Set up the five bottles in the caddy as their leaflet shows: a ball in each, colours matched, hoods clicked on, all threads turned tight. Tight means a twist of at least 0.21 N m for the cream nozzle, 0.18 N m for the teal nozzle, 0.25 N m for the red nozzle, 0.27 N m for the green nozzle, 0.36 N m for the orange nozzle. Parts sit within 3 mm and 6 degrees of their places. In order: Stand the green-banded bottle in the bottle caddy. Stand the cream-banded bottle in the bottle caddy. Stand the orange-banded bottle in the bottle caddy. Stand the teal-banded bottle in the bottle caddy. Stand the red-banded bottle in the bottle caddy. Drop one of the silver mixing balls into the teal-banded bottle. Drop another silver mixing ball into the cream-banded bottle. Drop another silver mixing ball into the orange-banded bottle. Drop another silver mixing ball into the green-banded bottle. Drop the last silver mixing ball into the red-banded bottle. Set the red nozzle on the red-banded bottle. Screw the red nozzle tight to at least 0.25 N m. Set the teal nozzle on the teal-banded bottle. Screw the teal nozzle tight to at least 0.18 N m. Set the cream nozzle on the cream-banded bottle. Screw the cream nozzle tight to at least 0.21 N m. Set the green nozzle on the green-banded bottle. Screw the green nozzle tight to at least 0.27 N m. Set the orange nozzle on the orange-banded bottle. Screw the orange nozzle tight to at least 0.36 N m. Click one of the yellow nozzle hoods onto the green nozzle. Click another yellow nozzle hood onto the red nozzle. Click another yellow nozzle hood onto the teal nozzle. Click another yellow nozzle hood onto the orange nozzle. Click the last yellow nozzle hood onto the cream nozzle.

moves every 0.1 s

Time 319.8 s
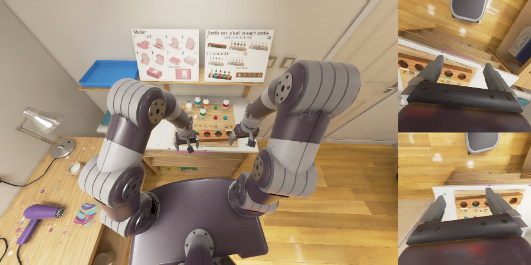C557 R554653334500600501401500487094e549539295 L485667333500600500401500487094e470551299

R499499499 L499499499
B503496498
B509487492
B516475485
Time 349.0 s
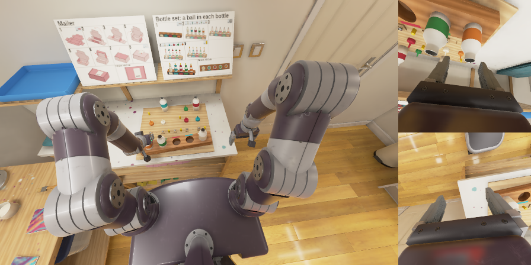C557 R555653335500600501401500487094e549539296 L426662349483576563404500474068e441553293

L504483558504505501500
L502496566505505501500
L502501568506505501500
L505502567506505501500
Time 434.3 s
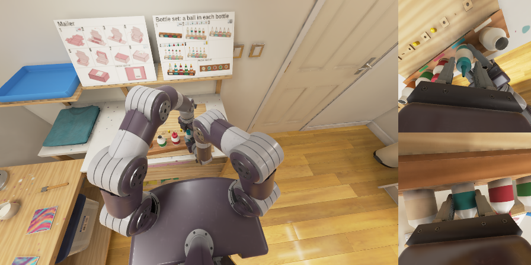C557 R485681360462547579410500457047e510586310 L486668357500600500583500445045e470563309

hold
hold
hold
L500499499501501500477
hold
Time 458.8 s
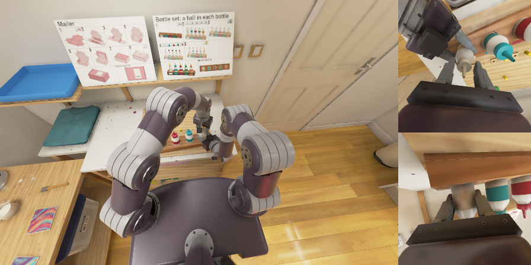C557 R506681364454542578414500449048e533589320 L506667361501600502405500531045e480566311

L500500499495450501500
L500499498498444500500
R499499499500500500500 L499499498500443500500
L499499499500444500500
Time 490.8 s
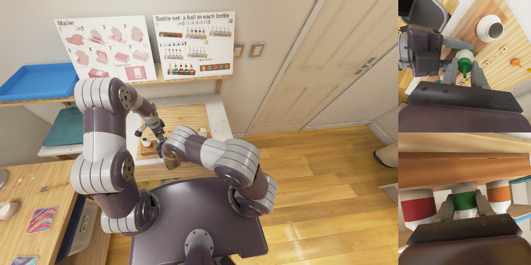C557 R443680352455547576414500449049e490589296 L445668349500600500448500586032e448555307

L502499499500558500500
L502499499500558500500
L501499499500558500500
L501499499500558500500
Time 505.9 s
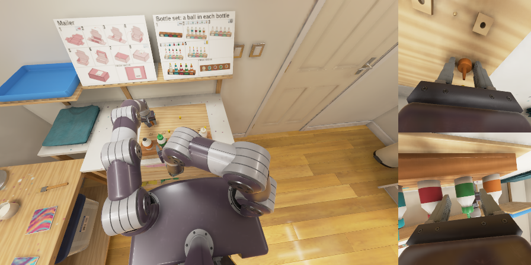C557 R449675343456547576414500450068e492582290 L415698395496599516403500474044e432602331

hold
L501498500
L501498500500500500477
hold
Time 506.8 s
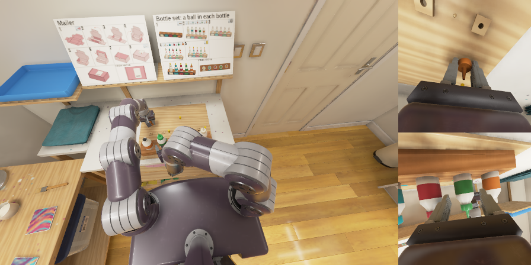C557 R448672342456547576414500450068e492581290 L415695394496599517403500474031e432599330

R487467493501499500500 L504466473499498500500
R478462489 L505456462497499499500
R474478486500498500500 L505454454495499499500
R472501486 L506457451493498498500
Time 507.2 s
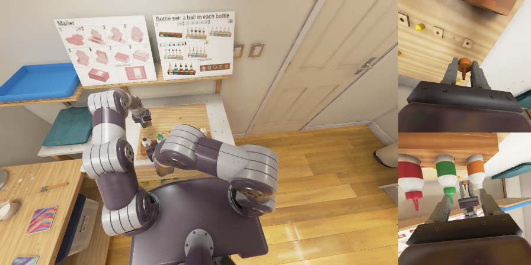C557 R438661338454547575415500448068e493572285 L416677378496599514404500472031e433576322

R474524492 L509461449492498498500
R477537497 L511465446492499498500
R484531503500501501500 L514472444493500498500
R491518506 L515478445494500498500
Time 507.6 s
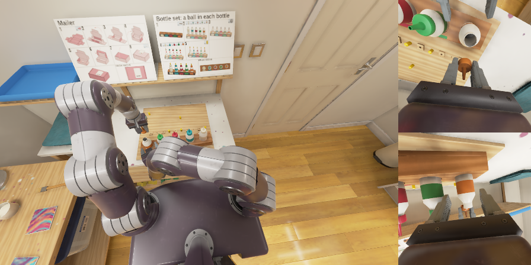C557 R429674338455547576414500449068e485584284 L422664354499600505404500470031e436557307

R497507505500500500500 L513488457
L509496472
L505500486
hold
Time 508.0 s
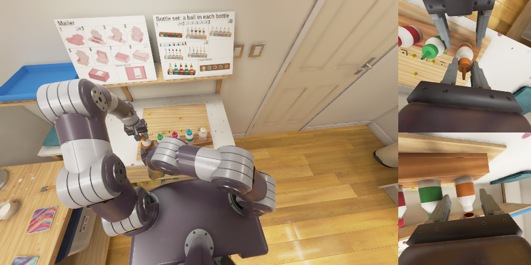C557 R428675339455547576414500449068e483587286 L424662344499600503405500470031e438551300

R501500500
hold
hold
hold
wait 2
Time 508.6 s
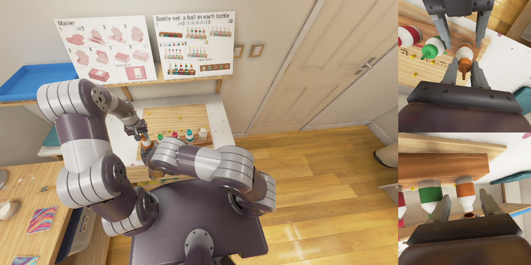C557 R428675339455547576414500449068e483587286 L424662344499600503405500470031e438551300

R495505508 L501503502494500499500
R490510516 L500506503488500497500
R488512519 L500507503491500497500
R490510517 L501505501
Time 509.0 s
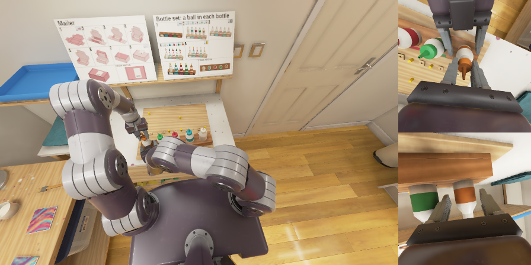C557 R424679345455547576414500449068e482592289 L424664345503600491405500470031e436556306

R495505509 L502501496
L503499493502500501500
L503500495507500503500
L502502498513500504500
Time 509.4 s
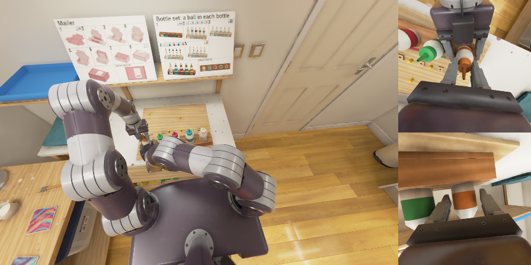C557 R422680347455547576414500449068e481594291 L424665344501600496405500470031e437554304

R501500500 L500502500516500505500
L500502500515500505500
L501500500509500503500
hold
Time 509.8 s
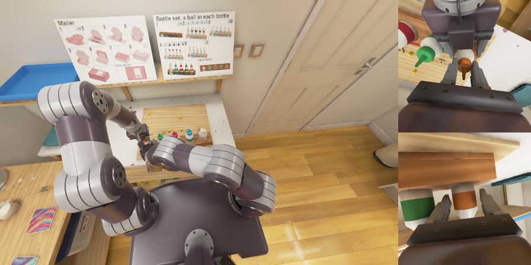C557 R422680348455547576414500449068e481594291 L424666345495599515405500470031e439552299

L501499499501500500500
hold
L501499499
R501499499500500500472 L501499499500500500513
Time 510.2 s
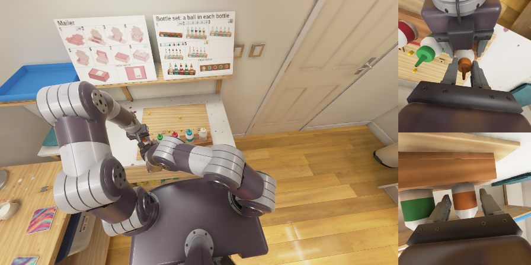C557 R422680348455547576414500449068e481594291 L424666345495599516405500470031e439552299

hold
hold
hold
L502499499499499500500
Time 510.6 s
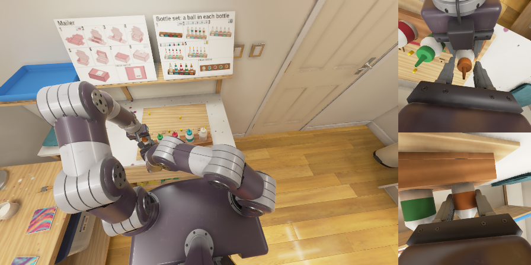C557 R422680348455547576414500449049e481594291 L424667345495599516405500470044e439552299

L502500499492497498500
L501501500487491495500
L500501500489473495500
L501500500494454496500
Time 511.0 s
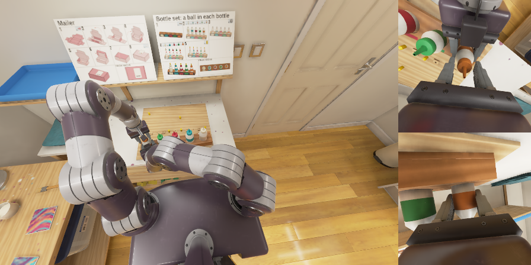C557 R422680347455547576414500449049e481594291 L424667345499600501418500443044e437554303

L502499499498445498500
L501499498500443500500
L501499499501444500500
L501499499501444500500
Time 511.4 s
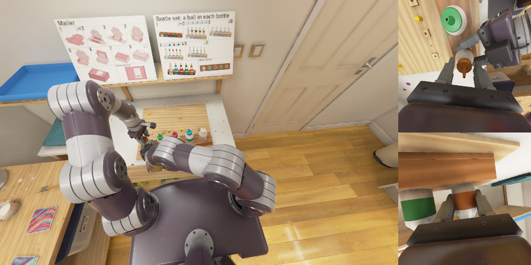C557 R422680347455547576414500449049e481594291 L424667345500600500490500401044e437555304

L501499499500444500500
L501499500500444500500
L501498500500444500500
L501498499500444500500
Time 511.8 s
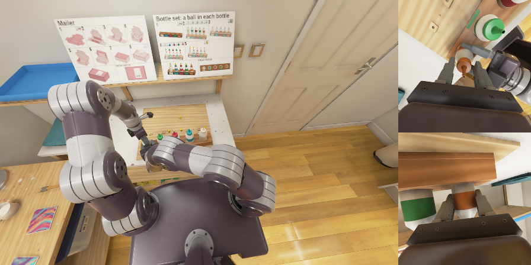C557 R422680347455547576414500449049e481594291 L424667345500600499569499427044e437555304

L501499499501444500500
L502499499501446500500
L502499499500454500500
L501499499500465500500
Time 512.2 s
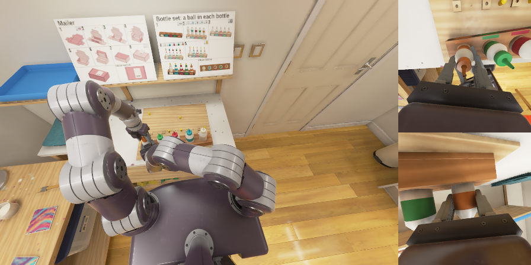C557 R422680348455547576414500449049e481594291 L424667345500600500600500493044e437555304

L501499500500481500500
hold
L501499499
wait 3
L500499500
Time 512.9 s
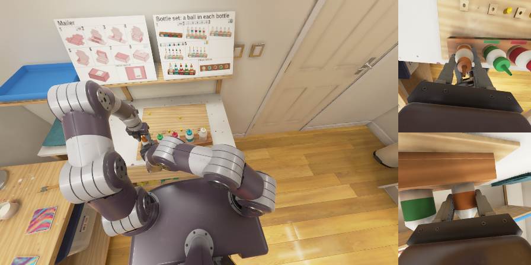C557 R422680348455547576414500449049e481594291 L424667345500600500600500504044e437555304

hold
hold
hold
L501499499501500500477
hold
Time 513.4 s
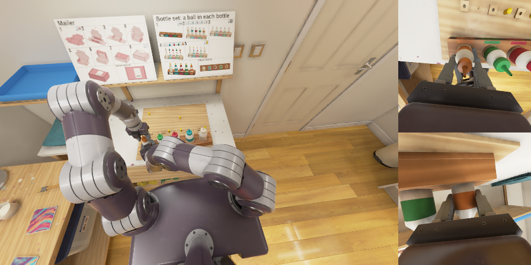C557 R422680347455547576414500449049e481594291 L424667345500600500600500504044e437555304

hold
hold
L501499499500513501500
L501500499500537501500
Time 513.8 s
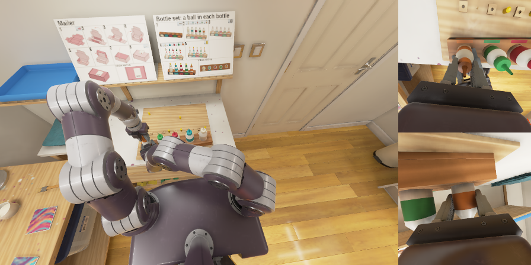C557 R422680347455547576414500449049e481594291 L424667345500600501600500496032e437555304

L501500499500553501500
L501500499500557501500
L501500499500558501500
L500500499500558501500
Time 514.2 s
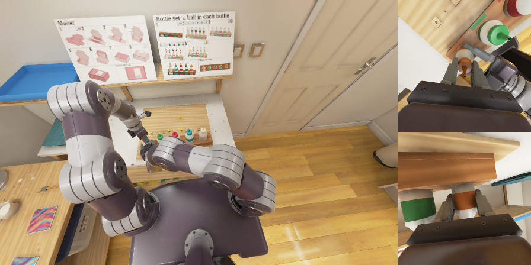C557 R422680348455546576414500449049e481594291 L424667345501600500563500423032e437555304

L500500499500558501500
L501500499500558501500
L501500499500557501500
L501500499501558501500
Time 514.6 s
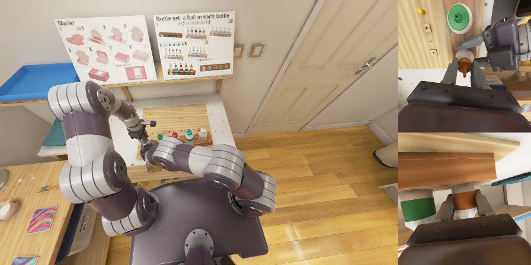C557 R422680348455546576414500449049e481594291 L424667345501600500480500402032e437555304

L501500499501558501500
L501500500500558501500
L501500500500558501500
L501500499501558500500
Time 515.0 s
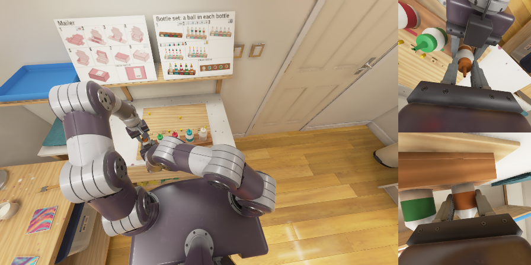C557 R422680348455547576414500449049e481594291 L424667345500600499412500453032e437555304

L501500499501558500500
L501500499501558500500
L501500499501558501500
L501500499500558501500
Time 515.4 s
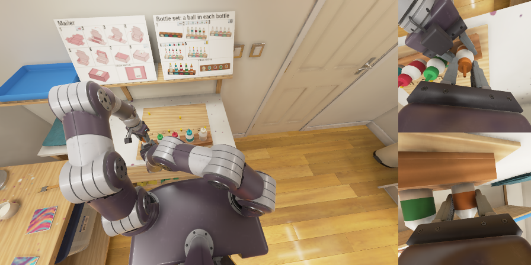C557 R422680348455546576414501449049e481594291 L424668345500600500408500538032e437555304

L501500500500558500500
L501500499500558500500
L501500499501559500500
L501500499501558500500
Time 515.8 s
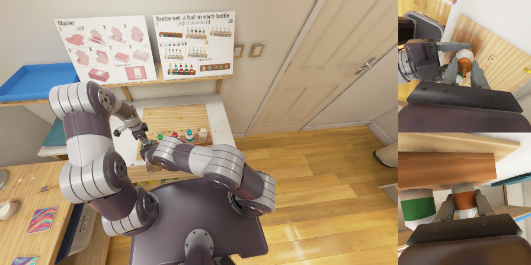C557 R422680348455547576414501449049e481594291 L424668345500600500472500596032e437555304

L501500499500557500500
L501500499500558501500
L501500499500558501500
L501499499500558500500
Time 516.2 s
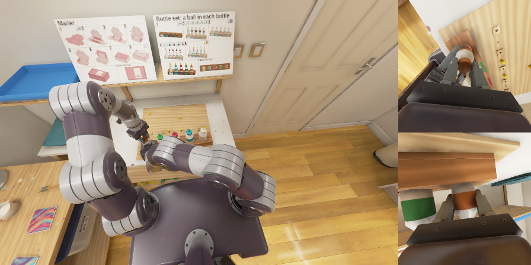C557 R422680348455547576414500449049e481594291 L424668345500600500556500583032e437555304

L500499499500545500500
L500499499500521500500
L501499499500505500500
hold
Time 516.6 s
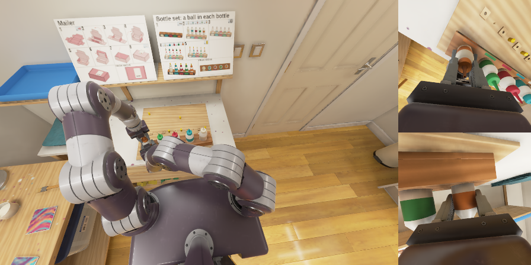C557 R422680347455547576414500449049e481594291 L424668345500600500585500553032e437555304

hold
L501499499500500501510
L501499499500500500509
L501499499500500500500
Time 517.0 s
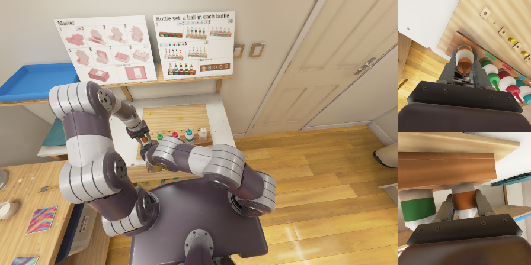C557 R422680347455547576414500449049e481594291 L424668345500600500585500553041e437555304

hold
L501499499500487500500
L501499499500463500500
L501499499500447500500
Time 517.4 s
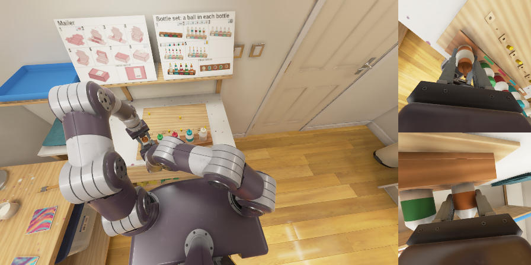C557 R422680347455547576414500449049e481594291 L424668345500600500568500574041e437555304

L501499499500443500500
L501499499500442500500
L501499500500442500500
L501499500500442500500
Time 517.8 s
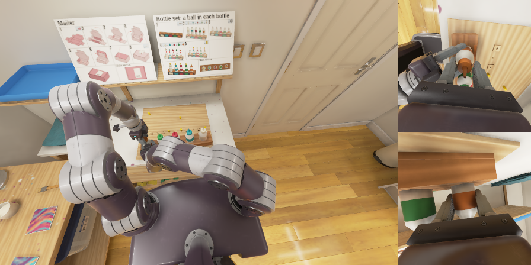C557 R422680348455547576414500449049e481594291 L424668345500600500487500599041e437556304

L502499499500442500500
L502499499500443500500
L501499499500443499500
L501499499500442499500
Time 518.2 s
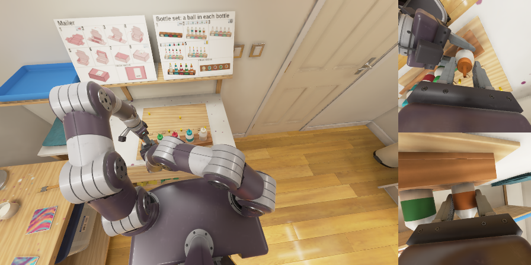C557 R422680347455547576414500449049e481594291 L424668345500600500415500553041e437556304

L501499499500442500500
L501499499500443500500
L501499499500442500500
L501499500500442500500
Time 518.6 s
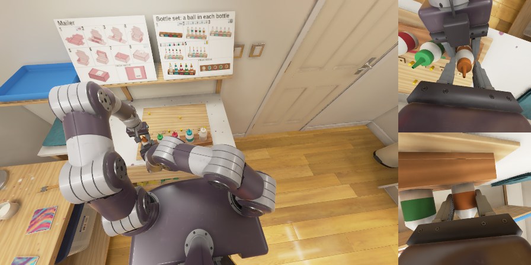C557 R422680347455547576414500449049e481594291 L424668345500600500406500467041e437556304

L501499500500442500500
L501499499501442499500
L501499499501442500500
L501498499500442500500
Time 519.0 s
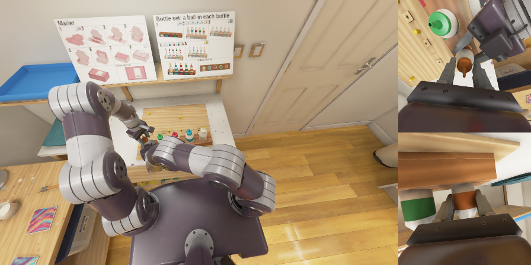C557 R422680347455547576414500449049e481594291 L424668345500600500466500406041e437556304

L502498499500442499500
L502499499500443500500
L501500499500442500500
L501499500501442500500
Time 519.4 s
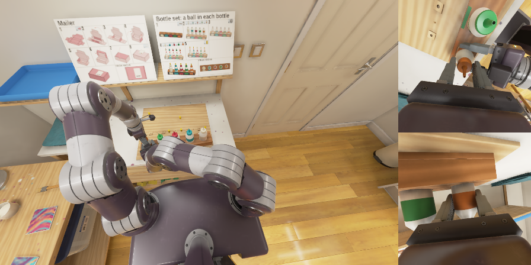C557 R422680347455547576414500449049e481594291 L424668345500600500551500414041e437556304

L501499499501442500500
L501499499500442500500
L501499499500442500500
L501499499500456500500
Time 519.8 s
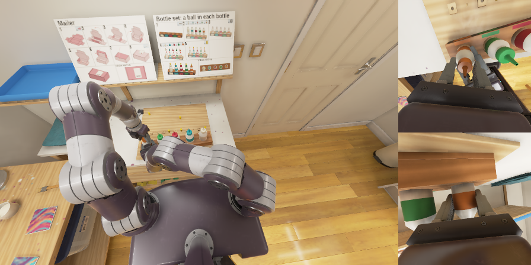C557 R422680348455547576414500449049e481594291 L424668345500600500599500485041e437556304

L501499499500479500500
hold
hold
L501499499500500500481
